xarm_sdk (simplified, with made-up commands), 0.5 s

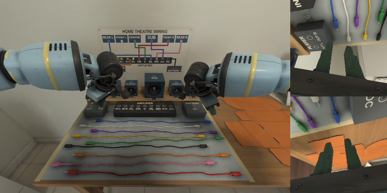R 576 -301 95, 0 -57 -82, 100 -1 0, 23. L 570 205 123, 9 45 -89, -92 37 9, 23. Base. Head 0 37. Camera 230 0 429, 80 0 -60, 0 -100 0
right.set_servo_cartesian([576.4, -301.5, 95.1, 179.7, 34.5, 89.1])
right.set_gripper_position(180)
left.set_servo_cartesian([570.2, 205.3, 122.6, 174.2, 26.7, -114.6])
left.set_gripper_position(181)
base.move(0.0, 0.0, 0.0)
head.move(0.1, 36.7)

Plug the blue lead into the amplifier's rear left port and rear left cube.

right.set_servo_cartesian([576.8, -301.1, 79.3, 179.7, 34.6, 88.6])
left.set_servo_cartesian([577.6, 207.6, 80.8, 178.9, 33.7, -93.5])
